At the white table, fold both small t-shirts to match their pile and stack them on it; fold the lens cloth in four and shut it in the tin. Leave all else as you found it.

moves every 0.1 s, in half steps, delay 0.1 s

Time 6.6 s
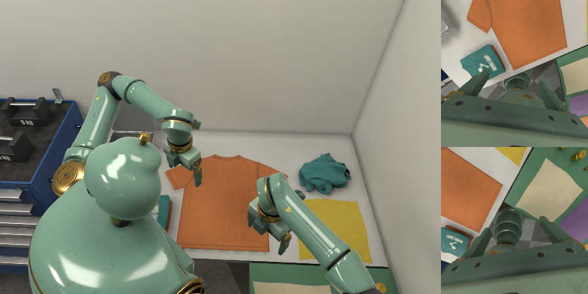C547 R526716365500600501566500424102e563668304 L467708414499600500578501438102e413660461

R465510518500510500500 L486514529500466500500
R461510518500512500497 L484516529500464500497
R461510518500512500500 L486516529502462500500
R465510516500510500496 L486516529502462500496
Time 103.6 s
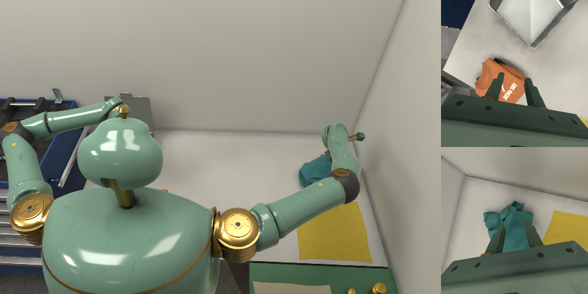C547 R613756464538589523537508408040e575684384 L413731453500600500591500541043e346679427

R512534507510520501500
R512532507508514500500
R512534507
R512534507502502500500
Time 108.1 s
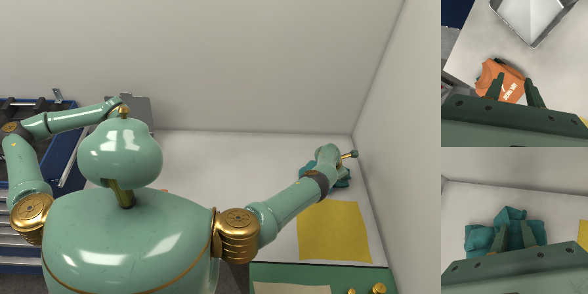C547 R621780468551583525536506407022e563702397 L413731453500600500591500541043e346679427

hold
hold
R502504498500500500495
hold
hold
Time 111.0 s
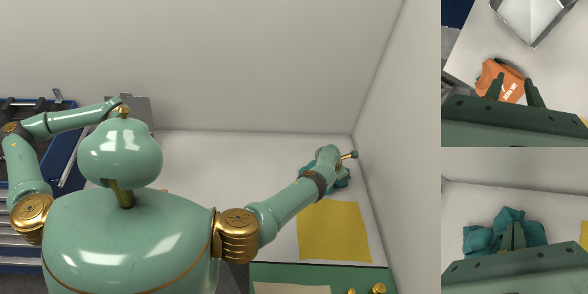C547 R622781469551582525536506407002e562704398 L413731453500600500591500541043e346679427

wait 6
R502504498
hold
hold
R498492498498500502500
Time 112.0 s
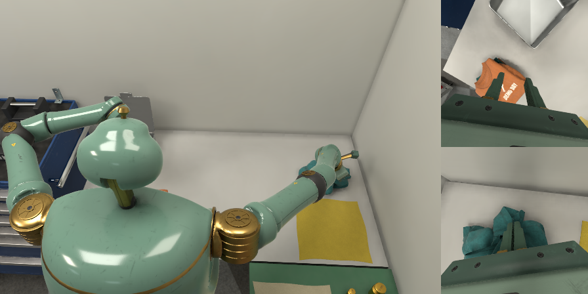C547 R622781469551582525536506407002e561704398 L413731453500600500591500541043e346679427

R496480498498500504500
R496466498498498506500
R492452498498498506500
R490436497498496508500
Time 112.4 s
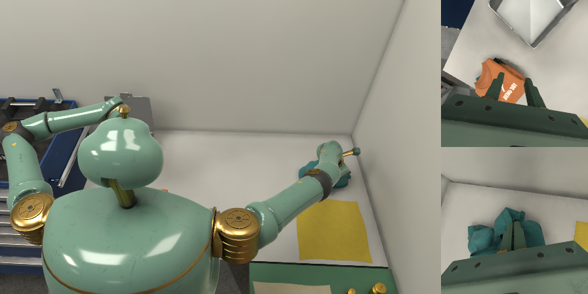C547 R621774469548584524537506407002e566698395 L413731453500600500591500541043e346679427

R486428497495496510500
R484418497495496510500
R482412497496496508500
R478410499496496506500
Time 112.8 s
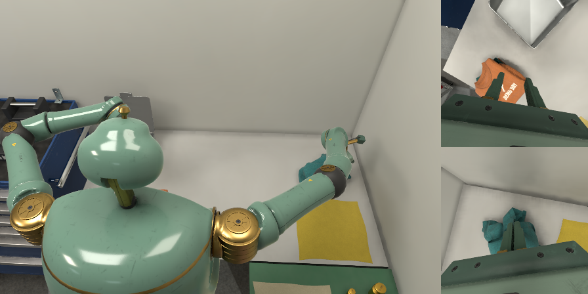C547 R618757468542588523540505408002e571687390 L413731453500600500591500541043e346679427

R474410500494498504500
R470412500494498502500
R466412502496496500500
R462416502496496502500
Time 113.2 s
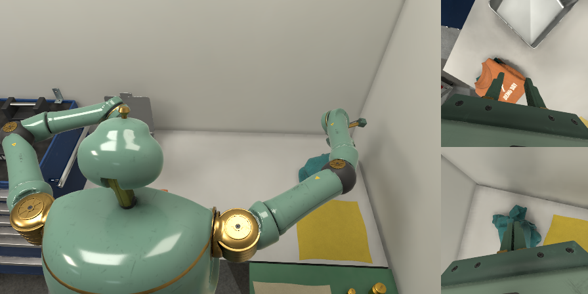C547 R612738469540589522542503409002e573677387 L413731453500600500591500541043e346679427

R458416503496496502500
R456418505496496500500
R452418505496496500500
R450422503496496500500
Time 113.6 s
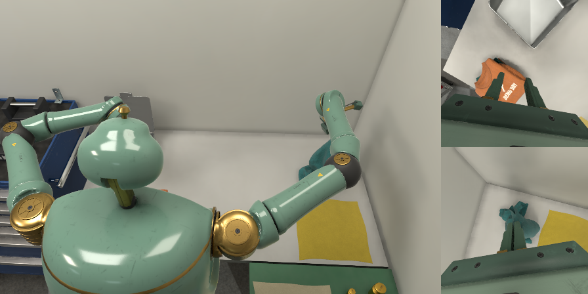C547 R602721470539590521545501410002e573668386 L413731453500600500591500541043e346679427

R450422503498496500500
R448422505498496500500
R446424505498494500500
R446424503498494500500
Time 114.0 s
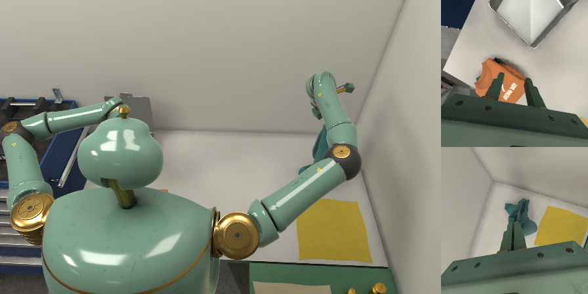C547 R591704471539590521548500412002e570660387 L413731453500600500591500541043e346679427

R444424503498494500500
R442424501498494500500
R442428499498492500500
R440428498500492500500
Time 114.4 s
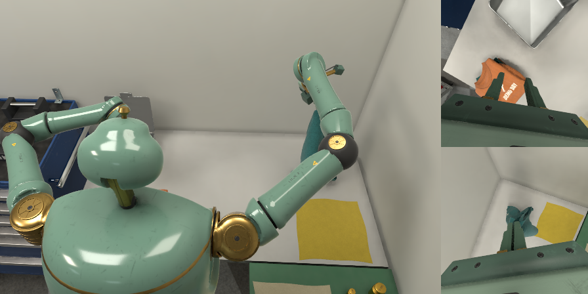C547 R579688471538590522552499415002e566652388 L413731453500600500591500541043e346679427

R440430498500492500500
R438432498500492500500
R436434496500492500500
R432436496500492500500
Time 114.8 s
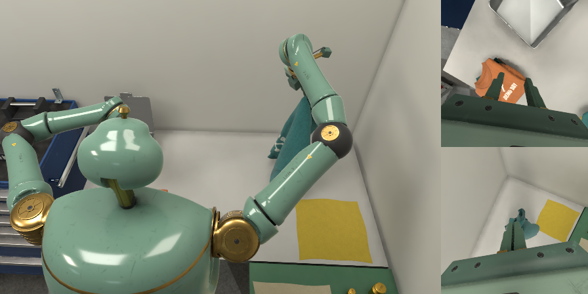C547 R565673471536590525557499418002e560643389 L413731453500600500591500541043e346679427

R430440496500490500500
R426442494500490500500
R424448493500490500500
R420454493500488502500
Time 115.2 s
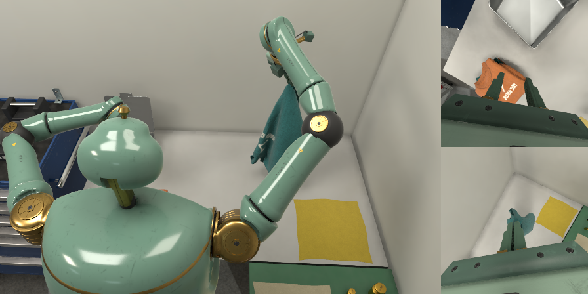C547 R549661470535590527563499422002e552635390 L413731453500600500591500541043e346679427

R418458491500488502500
R415464489498488502500
R415466487498488502500
R415470485498488502500
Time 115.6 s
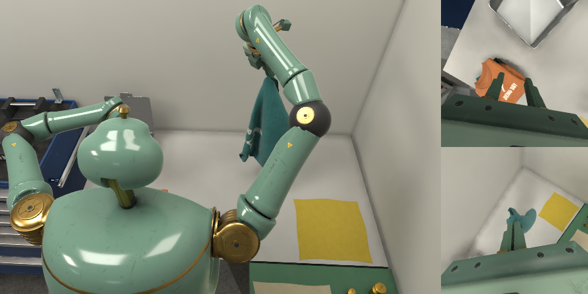C547 R531653468531590529569499428002e544629391 L413731453500600500591500541043e346679427

R413470483498486502500
R413474481498486502500
R413476479498486502500
R413480479498488502500
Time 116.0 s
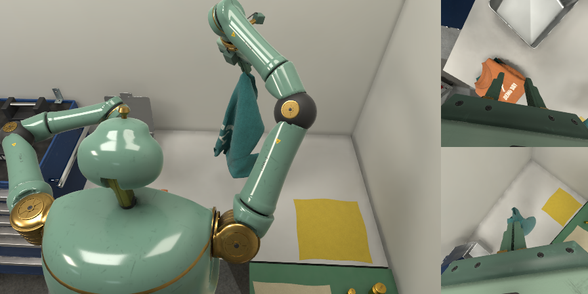C547 R512648464527591531576499435002e535624392 L413731453500600500591500541043e346679427

R413482479498486504500
R417486477498486504500
R425490478498488504500
R435494480498490502500
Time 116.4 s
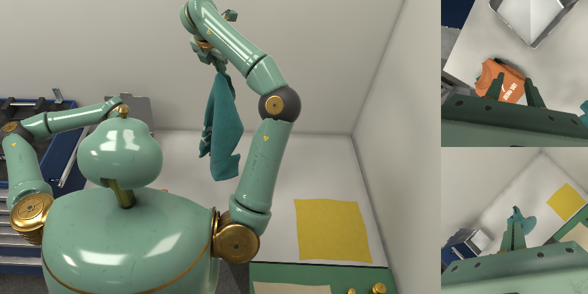C547 R494645460522592532582500443002e527621392 L413731453500600500591500541043e346679427

R445496485498492502500
R461496488498494502500
R473498490498494502500
R484498495
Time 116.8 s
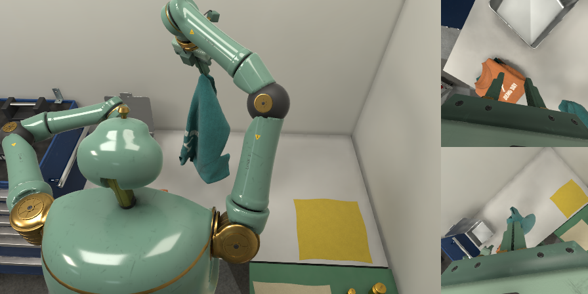C547 R484644457520593531585500447002e522620393 L413731453500600500591500541043e346679427

hold
hold
R502500498
hold
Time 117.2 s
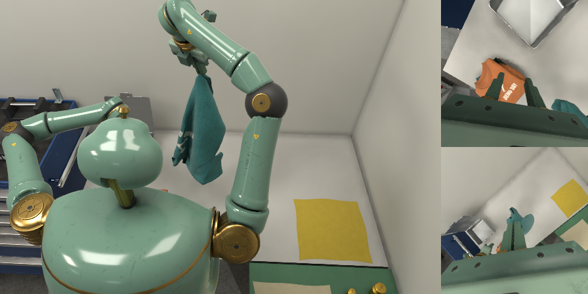C547 R484644457520593531585500448002e521620393 L413731453500600500591500541043e346679427

hold
hold
hold
hold
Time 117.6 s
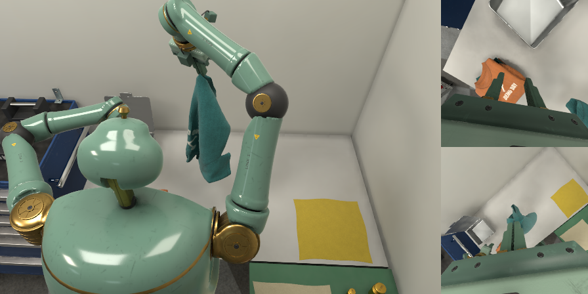C547 R484644457520593531585500448002e522620393 L413731453500600500591500541043e346679427

hold
hold
hold
hold
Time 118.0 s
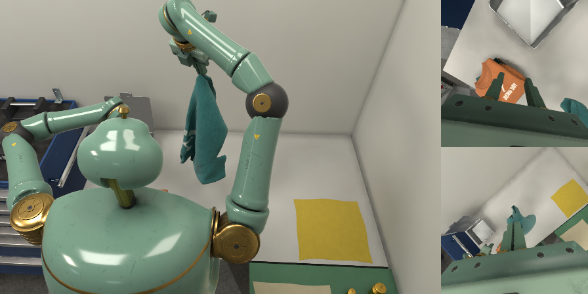C547 R484644457520593531585500448002e522620393 L413731453500600500591500541043e346679427

hold
hold
hold
hold
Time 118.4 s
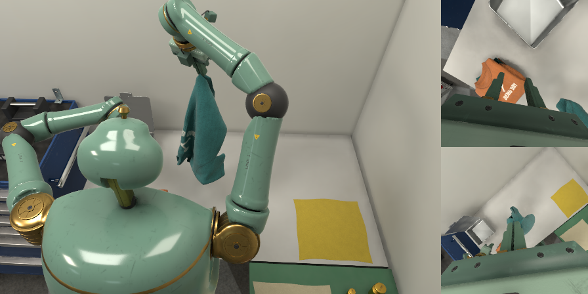C547 R484644457520593531585500448002e522620393 L413731453500600500591500541043e346679427

hold
hold
hold
hold
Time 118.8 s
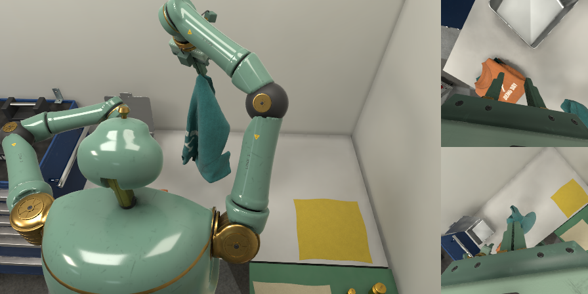C547 R484644457520593531585500448002e522620393 L413731453500600500591500541043e346679427

hold
hold
hold
hold
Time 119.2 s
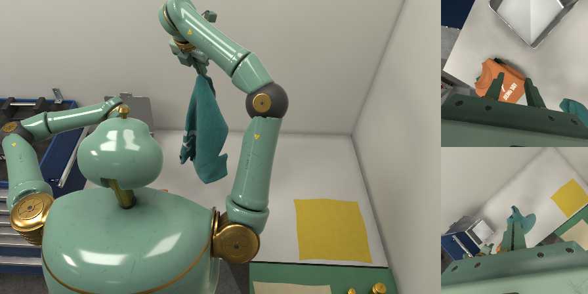C547 R484644457520593531585500448002e522620393 L413731453500600500591500541043e346679427

hold
hold
hold
hold
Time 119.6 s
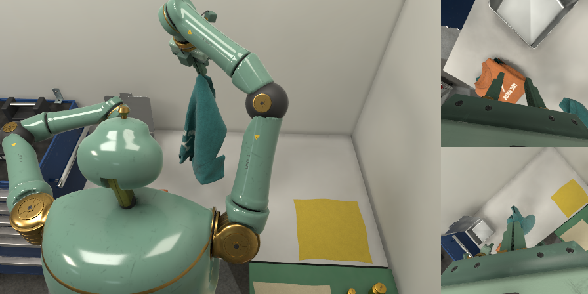C547 R484644457520593531585500448002e522620393 L413731453500600500591500541043e346679427

hold
hold
hold
hold
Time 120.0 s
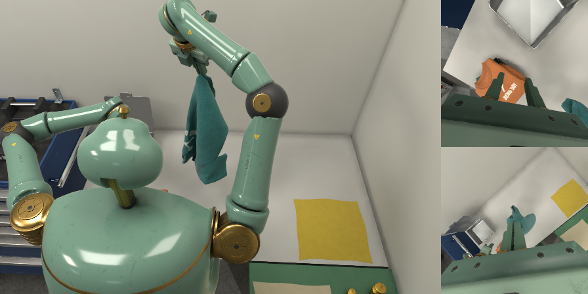C547 R484644457520593531585500448002e522620393 L413731453500600500591500541043e346679427

hold
hold
hold
hold
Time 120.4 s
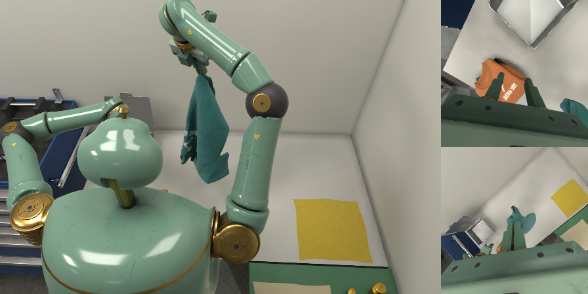C547 R484644457520593531585500448002e522620393 L413731453500600500591500541043e346679427

hold
hold
hold
hold
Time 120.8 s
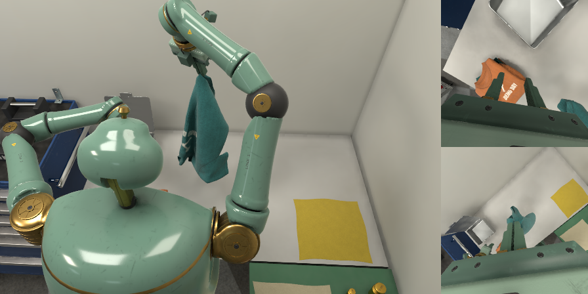C547 R484644457520593531585500448002e522620393 L413731453500600500591500541043e346679427

hold
hold
hold
hold
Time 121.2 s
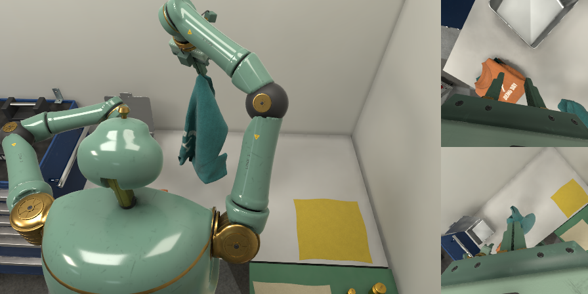C547 R484644457520593531585500448002e522620393 L413731453500600500591500541043e346679427

hold
hold
hold
hold
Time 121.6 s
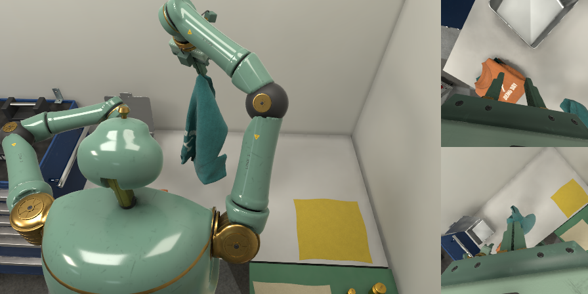C547 R484644457520593531585500448002e522620393 L413731453500600500591500541043e346679427

hold
hold
hold
hold
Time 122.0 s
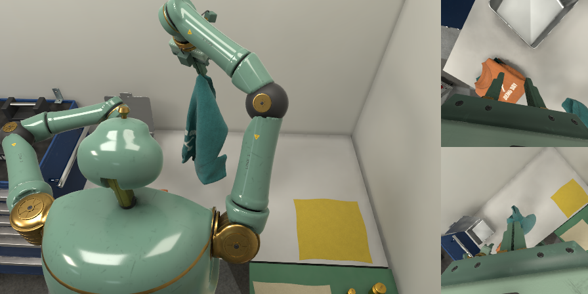C547 R484644457520593531585500448002e522620393 L413731453500600500591500541043e346679427

hold
hold
hold
hold
hold
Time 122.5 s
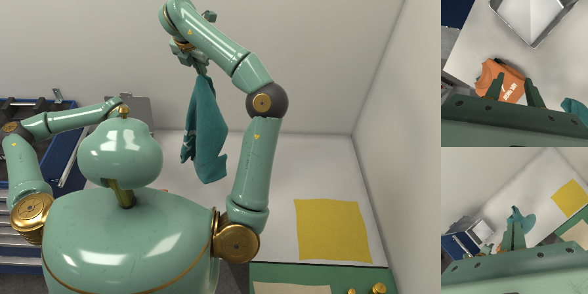C547 R484644457520593531585500448002e522620393 L413731453500600500591500541043e346679427

hold
hold
R506498504502498500500
R515498513502496498500
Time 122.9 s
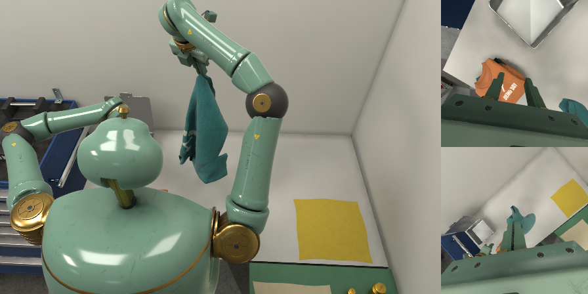C547 R484644457520593532585500448002e522620393 L413731453500600500591500541043e346679427

R525500520504496498500
R531504526506496496500e519514509
R536506534508494496500
R542508543510492495500
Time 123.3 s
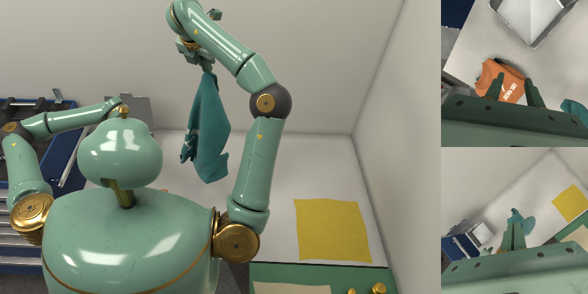C547 R489645462520591535587500450002e526623395 L413731453500600500591500541043e346679427

R547512547510492495500
R549516551512490495500
R547522555512490495500
R543528557512492493500
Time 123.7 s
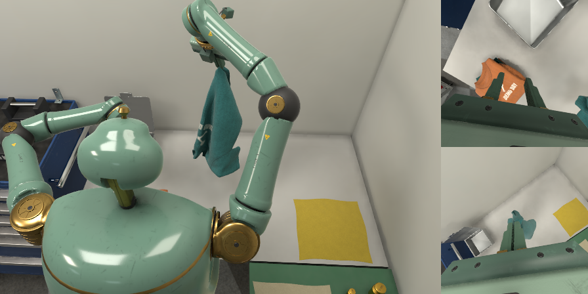C547 R500648473521587544590500456002e532627397 L413731453500600500591500541043e346679427

R535536558512494493500
R525542556514494495500
R521548551512496497500
R517554545510496497500
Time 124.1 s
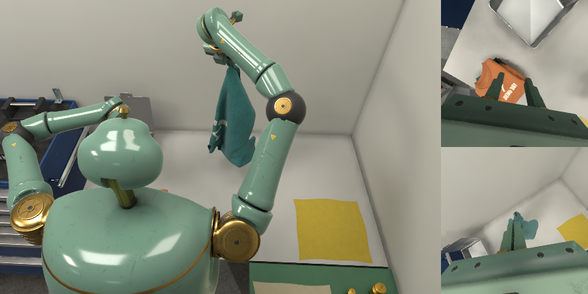C547 R507657486523582552592500460002e536634402 L413731453500600500591500541043e346679427

R512562533508496496500
R507568516506498498500
R502568494502498500500
R499568476498498502500
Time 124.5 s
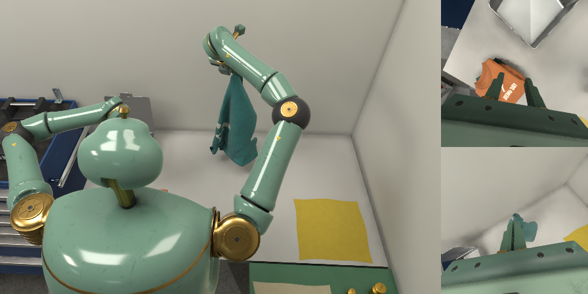C547 R509671492524579557592500462002e542642405 L413731453500600500591500541043e346679427

R496568464494498504500
R495566458492498504500
R495564456490498503500e528528498
R495564454490500503500
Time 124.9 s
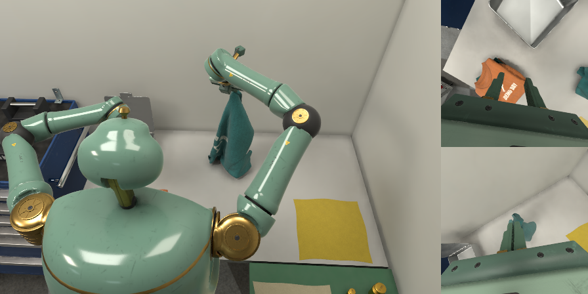C547 R508686484521581554593500463002e549647403 L413731453500600500591500541043e346679427

R495562454492500504500
R495562452492498502500
R495562452492498502500
R495560452492500504500
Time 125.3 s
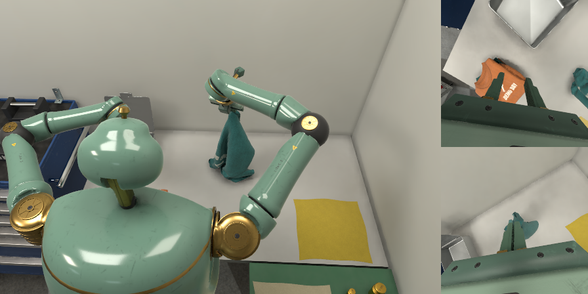C547 R507699474519585549593500464002e554652402 L413731453500600500591500541043e346679427

R495560450492500504500
R495558448492498504500
R495556448490498503500
R493556446490498503500
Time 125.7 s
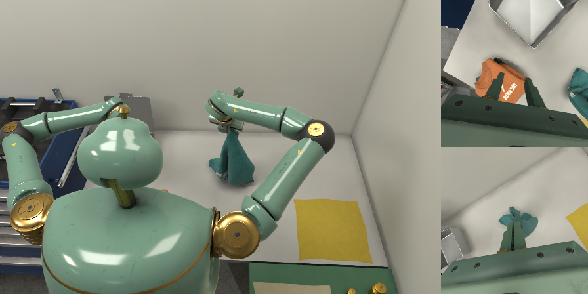C547 R506713464517588545593500464002e558658401 L413731453500600500591500541043e346679427

R493556446492500504500
R493558446492500504500
R495558446490498503500
R495556448490498503500
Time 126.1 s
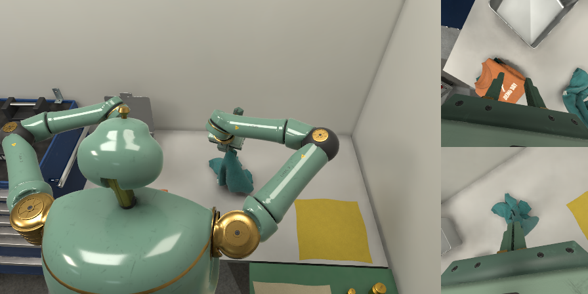C547 R505725452515591539594500465002e561663400 L413731453500600500591500541043e346679427

R493558447490498503500
R493558447490498503500
R495556448490498503500
R495556448490498503500
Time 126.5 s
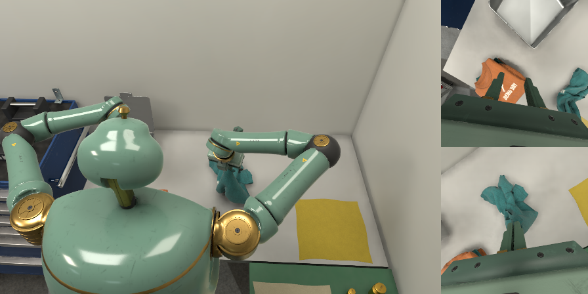C547 R503738441512594532594500466002e563670399 L413731453500600500591500541043e346679427

R493558446490496505500
R493556446490496505500
R493556444488498503500
R493554446488498503500
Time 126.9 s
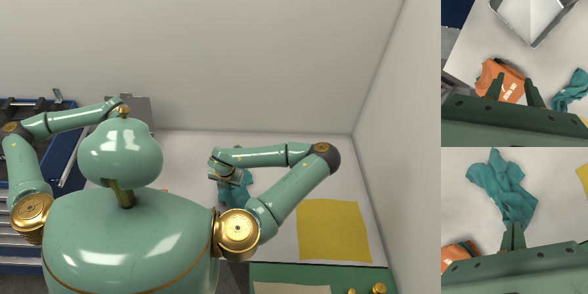C547 R502751429508596525595500468002e565677399 L413731453500600500591500541043e346679427

R493554446490496503500
R495554446490496503500
R495550448490498503500
R495544452490498503500
